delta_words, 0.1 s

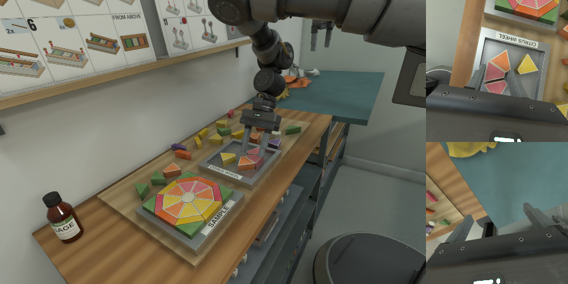R 485 146 1113, 0 100 0, 77 0 63, 110. L 87 355 582, -32 86 -40, -78 0 62, 48. Base. Camera 420, -5 47 88, 100 10 0

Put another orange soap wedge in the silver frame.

R right 0 L right 6 up 6 away 24 tipaway 2 cw 8 tipright 5 B500500500
